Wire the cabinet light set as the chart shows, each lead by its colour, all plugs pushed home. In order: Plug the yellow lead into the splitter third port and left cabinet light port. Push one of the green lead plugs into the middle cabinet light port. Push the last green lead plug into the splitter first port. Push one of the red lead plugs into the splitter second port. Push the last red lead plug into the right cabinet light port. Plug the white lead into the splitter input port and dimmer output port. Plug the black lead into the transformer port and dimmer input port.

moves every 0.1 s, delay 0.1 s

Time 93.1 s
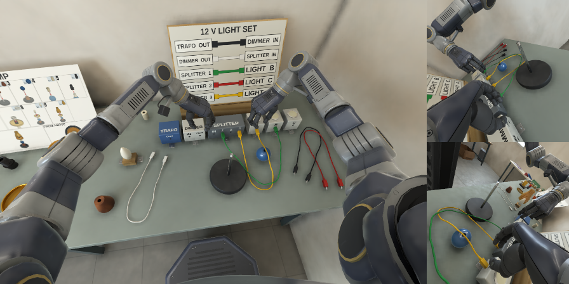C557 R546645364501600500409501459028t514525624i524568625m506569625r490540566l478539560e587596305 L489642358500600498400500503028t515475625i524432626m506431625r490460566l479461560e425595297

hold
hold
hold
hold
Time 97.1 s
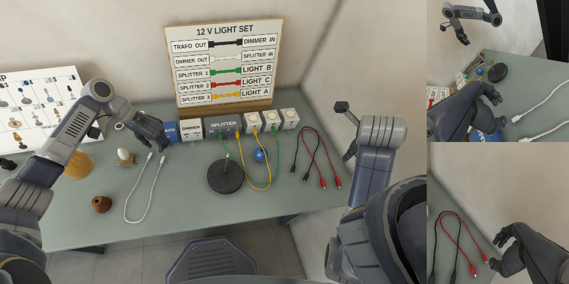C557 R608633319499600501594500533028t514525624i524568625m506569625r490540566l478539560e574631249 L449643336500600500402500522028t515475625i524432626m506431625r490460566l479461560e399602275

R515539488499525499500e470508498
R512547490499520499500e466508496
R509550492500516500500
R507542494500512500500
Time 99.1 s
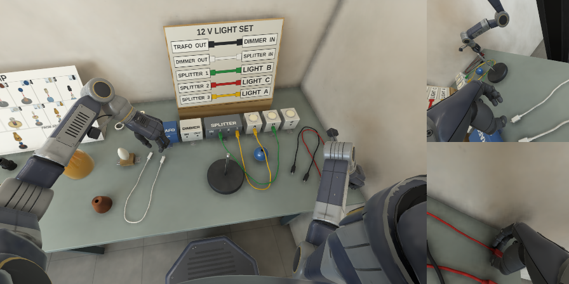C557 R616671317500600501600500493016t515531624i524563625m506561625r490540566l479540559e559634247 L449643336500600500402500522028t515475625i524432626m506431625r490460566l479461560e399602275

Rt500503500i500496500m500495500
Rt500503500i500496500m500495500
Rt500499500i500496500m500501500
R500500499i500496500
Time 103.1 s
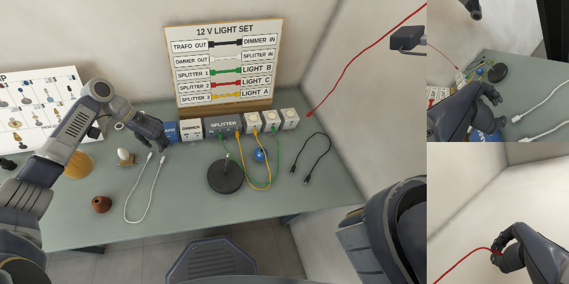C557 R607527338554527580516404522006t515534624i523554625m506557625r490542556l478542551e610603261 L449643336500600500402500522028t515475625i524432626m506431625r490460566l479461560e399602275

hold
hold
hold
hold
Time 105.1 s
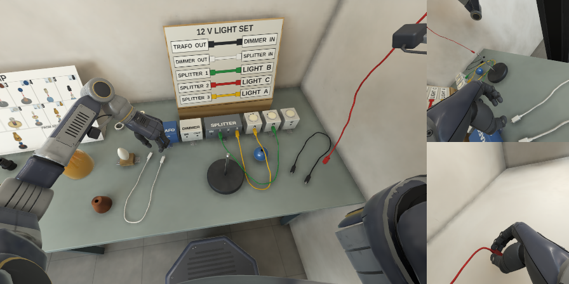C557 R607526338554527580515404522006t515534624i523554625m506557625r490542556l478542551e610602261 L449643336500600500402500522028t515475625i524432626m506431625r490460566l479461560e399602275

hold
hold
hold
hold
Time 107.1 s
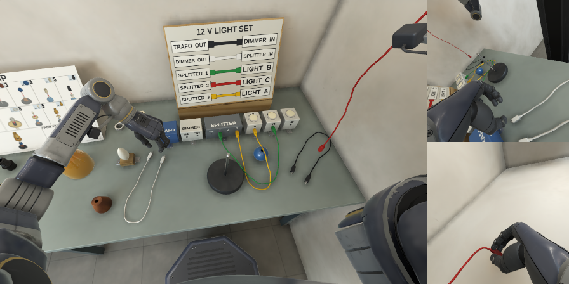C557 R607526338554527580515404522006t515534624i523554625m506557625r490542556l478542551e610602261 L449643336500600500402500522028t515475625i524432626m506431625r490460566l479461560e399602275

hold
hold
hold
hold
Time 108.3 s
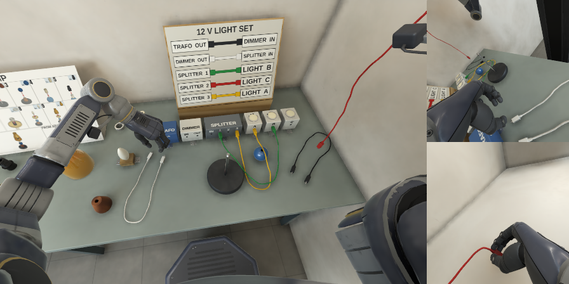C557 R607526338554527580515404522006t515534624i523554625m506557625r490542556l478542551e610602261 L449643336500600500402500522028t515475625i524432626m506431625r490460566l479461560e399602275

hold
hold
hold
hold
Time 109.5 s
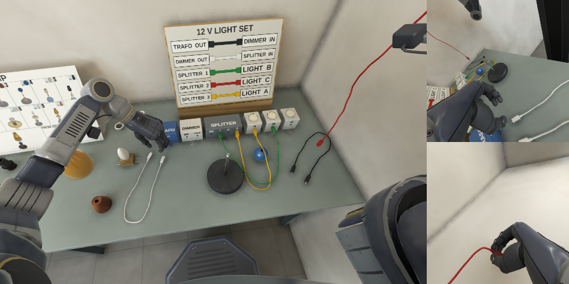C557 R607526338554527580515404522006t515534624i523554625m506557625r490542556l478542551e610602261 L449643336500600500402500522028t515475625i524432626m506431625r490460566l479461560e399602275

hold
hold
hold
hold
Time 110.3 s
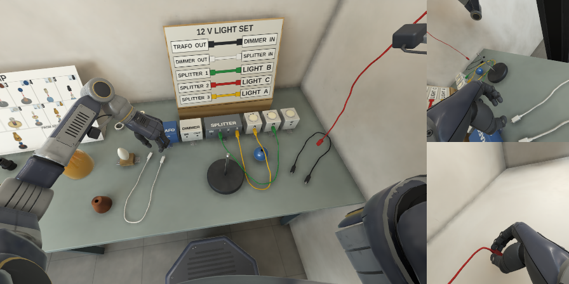C557 R606526338554527580515404522006t515534624i523554625m506557625r490542556l478542551e610602261 L449642336500600500402500521028t515475625i524432626m506431625r490460566l479461560e398602275

R456498505 L480478494500485500500
R448497506e496475550 L475476493500480500500
R444497506e491468556 L471479493500477500500
R445497505e481466560 L469484492500475500500
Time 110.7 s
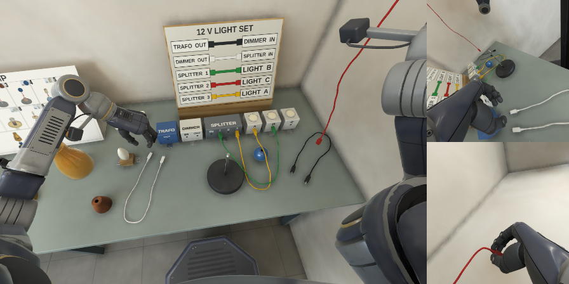C557 R587526341554526580515404522006t515534624i523554625m506557625r490542556l478542551e609596278 L439633334500600500400500495028t515475625i524432626m506431625r490460566l479461560e394603268

R445497504e472466559 L468490492500474500500
R445498503e460474556 L468493492500474500500
R445498500e443489553 L468495491500474500500
R445499498e431501545 L470496491500475500500
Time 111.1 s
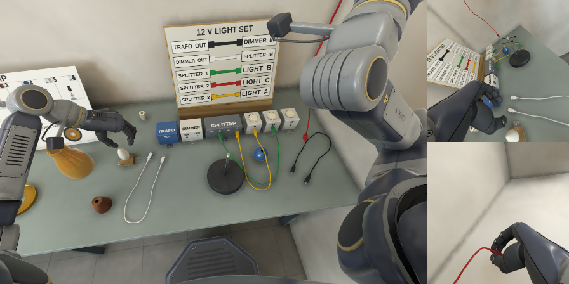C557 R559525343554526580515404521006t515534624i523554625m506557625r490542556l478542551e590581309 L424628330500600500412500452028t515475625i524432626m506431625r490460566l479461560e390607251

R445499496e427506533 L475496493500479500500
R446499494e427509522 L481497495500484500500
R446500492e428511512 L490498497500492500500
R447500491e431513503 L498499499500498500500
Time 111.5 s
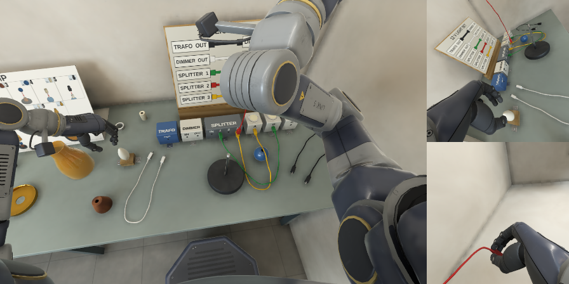C557 R535525341554527580515404522006t515534624i523554625m506557625r490542556l478542551e558584320 L415627329501600500426500432028t515475625i524432626m506431625r490460566l479461560e390609244

R447500491e434514494
R448500491e437516487
R450500489e442516481
R452501487e447515476
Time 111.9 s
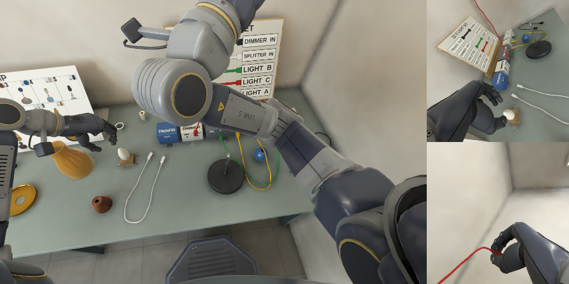C557 R514525338554527580515404522006t515534624i523554625m506557625r490542556l478542551e536588317 L415627329500600500427500432028t515475625i524432626m506431625r490460566l479461560e391609244

R455502485e452514472
R457503485e456513469
R458503484e460511466
R460503482e464510464
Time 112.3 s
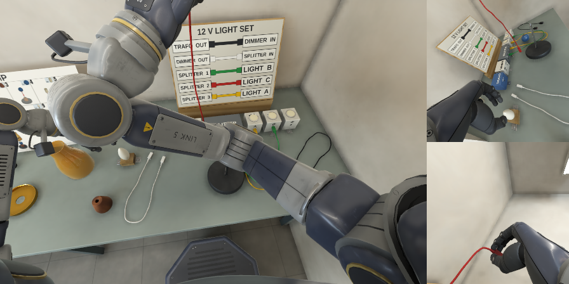C557 R492526331554527580515404522006t515534624i523554625m506557625r490542556l478542551e509595301 L415627329500600500426500432028t515475625i524432626m506431625r490460566l479461560e391609245

R461504482e467507463
R462504482500499500500e471503465
R469503485e478500471
R478502489e486497482
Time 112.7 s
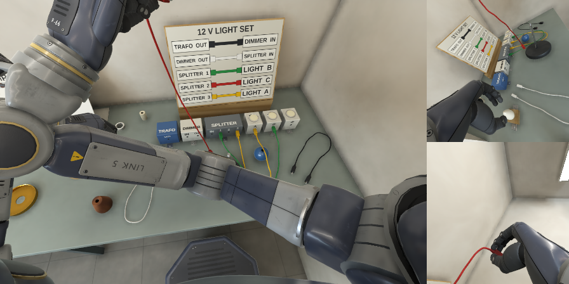C557 R476528325554527580515404522006t515534624i523554625m506557625r490542556l478542551e498597289 L416628329500600500426500432028t515475625i524432626m506431625r490460566l479461560e391609245

R489501494
hold
hold
hold
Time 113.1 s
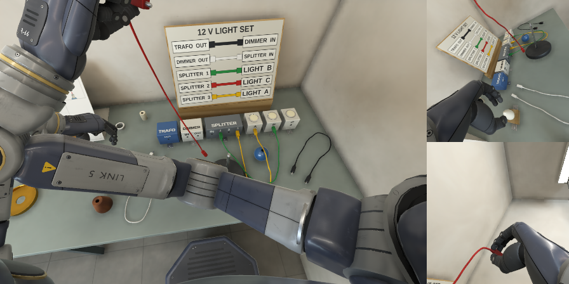C557 R472529323554527580515404522006t515534624i523554625m506557625r490542556l478542551e494596284 L416628329500600500426500432028t515475625i524432626m506431625r490460566l479461560e391609245

L501499498
hold
hold
hold
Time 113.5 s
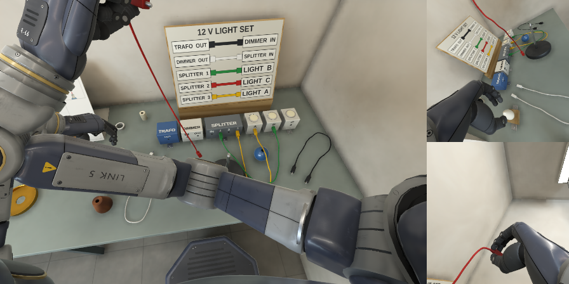C557 R471529323554527580515404522006t515534624i523554625m506557625r490542556l478542551e495596285 L416628329500600500426500432028t515475625i524432626m506431625r490460566l479461560e391609245

L502499500
R504500499 L503499500
hold
hold
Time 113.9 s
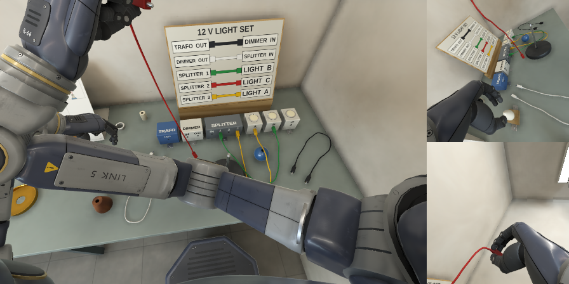C557 R472529323553527580515404522006t515534624i523554625m506557625r490542556l478542551e495596285 L416628329500600500426500432028t515475625i524432626m506431625r490460566l479461560e391609245

hold
hold
hold
hold
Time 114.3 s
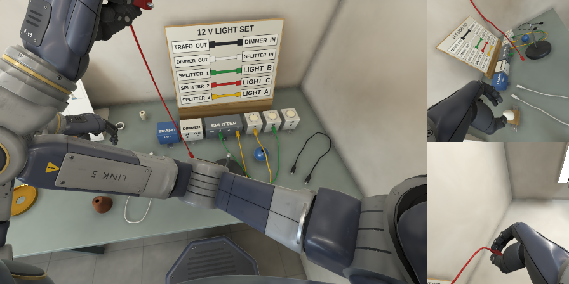C557 R472529323553527580515404522006t515534624i523554625m506557625r490542556l478542551e495596285 L416628329500600500426500432028t515475625i524432626m506431625r490460566l479461560e391609245

hold
hold
hold
hold
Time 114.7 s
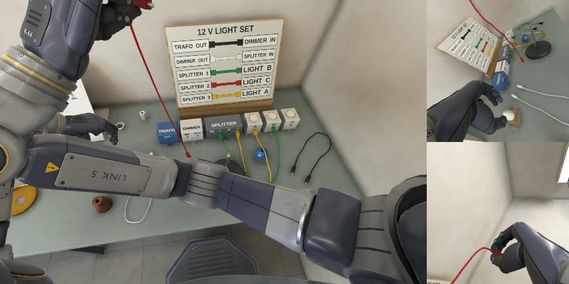C557 R472529323553527580515404522006t515534624i523554625m506557625r490542556l478542551e495596285 L416628329500600500426500432028t515475625i524432626m506431625r490460566l479461560e391609245

hold
hold
hold
hold
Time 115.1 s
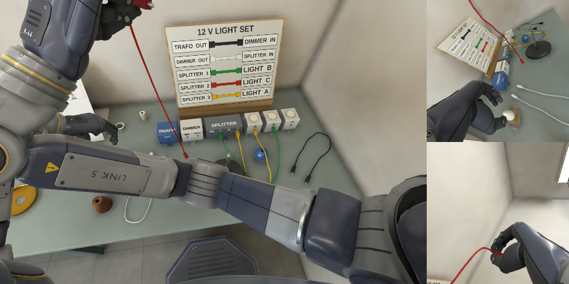C557 R472529323553527580515404522006t515534624i523554625m506557625r490542556l478542551e495596285 L416628329500600500426500432028t515475625i524432626m506431625r490460566l479461560e391609245

hold
hold
hold
hold
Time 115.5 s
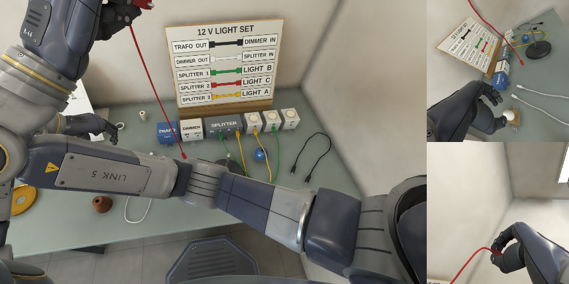C557 R472529323553527580515404522006t515534624i523554625m506557625r490542556l478542551e495596285 L416628329500600500426500432028t515475625i524432626m506431625r490460566l479461560e391609245

hold
hold
hold
hold
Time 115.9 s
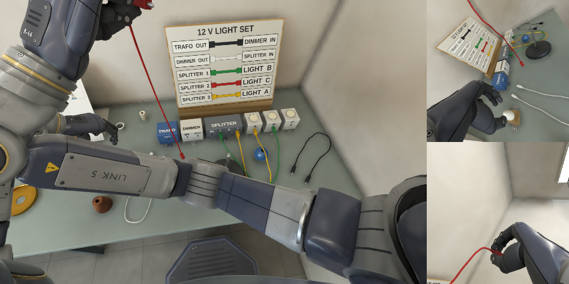C557 R472529323553527580515404522006t515534624i523554625m506557625r490542556l478542551e495596285 L416628329500600500426500432028t515475625i524432626m506431625r490460566l479461560e391609245

hold
hold
hold
hold
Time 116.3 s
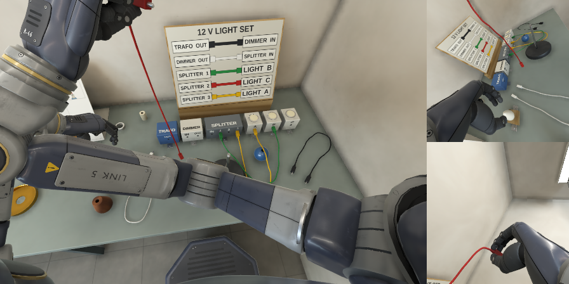C557 R472529323553527580515404522006t515534624i523554625m506557625r490542556l478542551e495596285 L416628329500600500426500432028t515475625i524432626m506431625r490460566l479461560e391609245

hold
hold
hold
hold
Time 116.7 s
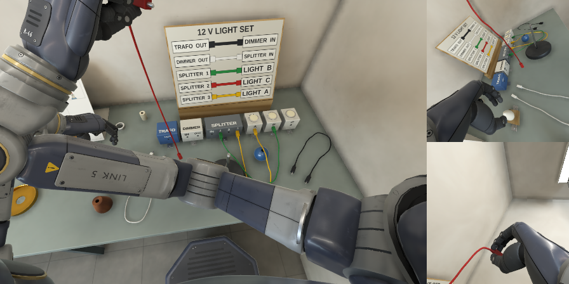C557 R472529323553527580515404522006t515534624i523554625m506557625r490542556l478542551e495596285 L416628329500600500426500432028t515475625i524432626m506431625r490460566l479461560e391609245

hold
hold
hold
hold
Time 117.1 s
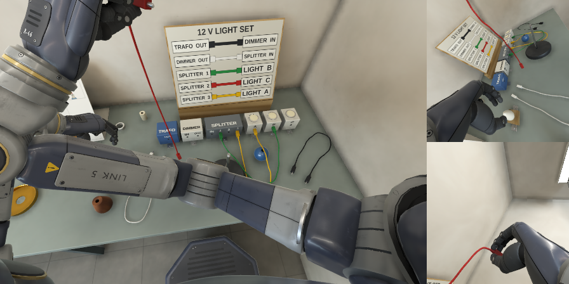C557 R472529323553527580515404522006t515534624i523554625m506557625r490542556l478542551e495596285 L416628329500600500426500432028t515475625i524432626m506431625r490460566l479461560e391609245

hold
hold
hold
hold
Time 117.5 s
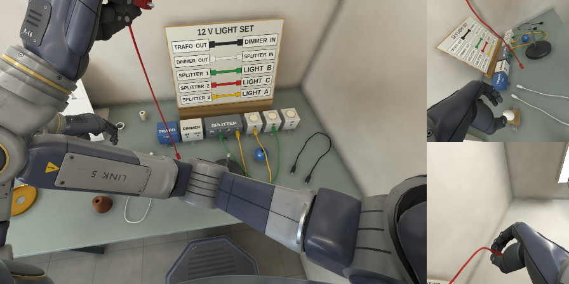C557 R472529323553527580515404522006t515534624i523554625m506557625r490542556l478542551e495596285 L416628329500600500426500432028t515475625i524432626m506431625r490460566l479461560e391609245

hold
hold
hold
hold
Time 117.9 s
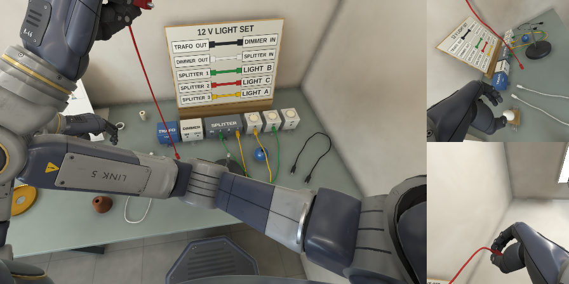C557 R472529323553527580515404522006t515534624i523554625m506557625r490542556l478542551e495596285 L416628329500600500426500432028t515475625i524432626m506431625r490460566l479461560e391609245

hold
hold
hold
hold
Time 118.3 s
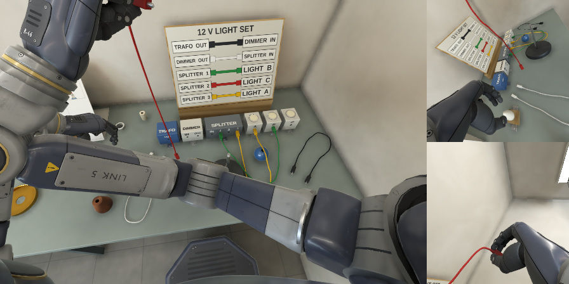C557 R472529323553527580515404522006t515534624i523554625m506557625r490542556l478542551e495596285 L416628329500600500426500432028t515475625i524432626m506431625r490460566l479461560e391609245

hold
hold
R503513499e503514491
R505528499e509525487
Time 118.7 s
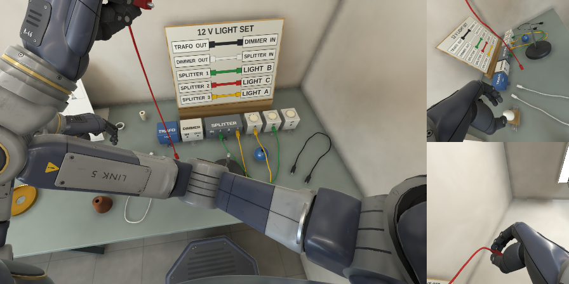C557 R472529323554527580515404522006t515534624i523554625m506557625r490542556l478542551e495596285 L416628329500600500426500432028t515475625i524432626m506431625r490460566l479461560e391609245

R513536501498500501500e517528491
R523536503496499503500
R531531505494498504500
R536525505492497505500
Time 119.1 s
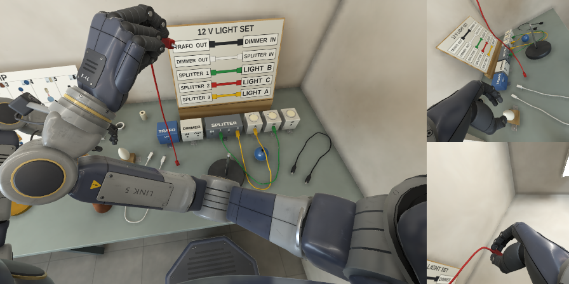C557 R481546324551533580517405528006t515534624i523554625m506557625r490542556l478542551e504611280 L416627329500600500426500432028t515475625i524432626m506431625r490460566l479461560e391609245

R538523506490497506500
R537525506489496507500
R536530508486494508500
R536535510484492508500
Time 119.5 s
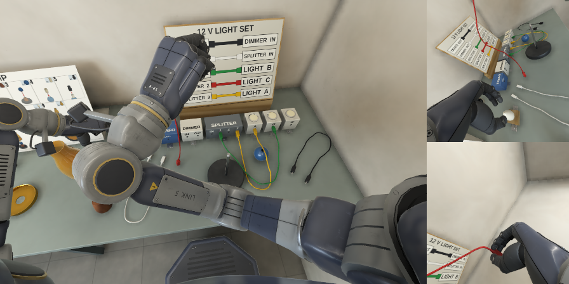C557 R494557327542548577523412542006t515534624i523554625m506557625r490542556l478542551e511617278 L416627329500600500426500432028t515475625i524432626m506431625r490460566l479461560e391609245

R535539511482491508500 L501499499
R534540512481491508500
R533540512481491508500
R533541512481491507500
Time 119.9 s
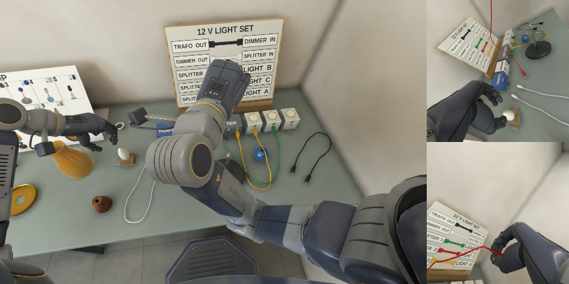C557 R508576332525572564525431568006t515534624i523554625m506557625r490542556l478542551e522625273 L416627329500600500426500432028t515475625i524432626m506431625r490460566l479461560e391609245

R533541512480490506500
R533541512480490505500
R532541513480490505500
R531541513480490504500
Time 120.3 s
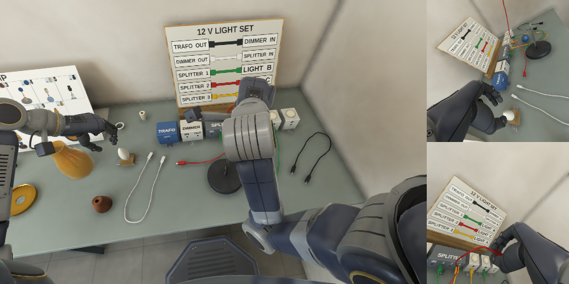C557 R522595337510590542519457588006t515534624i523554625m506557625r490542556l478542551e532630269 L416627329500600500426500432028t515475625i524432626m506431625r490460566l479461560e391609245

R528542513481486503500
R523542513482482502500
R515539511486479500500
R506534509490476499500
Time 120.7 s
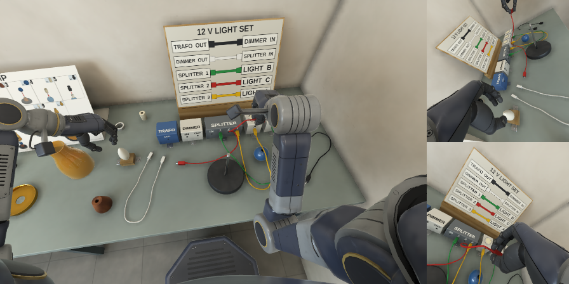C557 R533614342500599515498485599006t515534624i523554625m506557625r490542556l478542551e539632268 L416627329500600500426500432028t515475625i524432626m506431625r490460566l479461560e390609245

R499529507494474499500
R496525505496473499500
R493522504498473500500
R491520504499473500500
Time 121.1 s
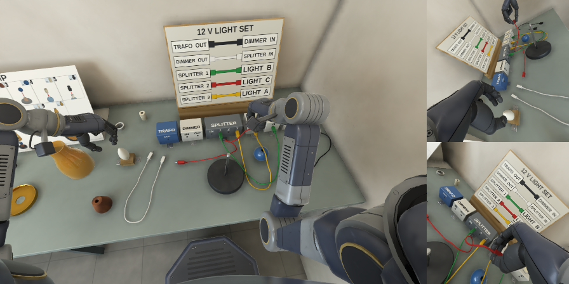C557 R532627345498600505459495591006t515534624i523554625m506557625r490542556l478542551e542632267 L416627329500600500426500432028t515475625i524432626m506431625r490460566l479461560e390609245

R491520504499473499500
R491520504499473499500
R491520504500473499500
R491520504500473499500
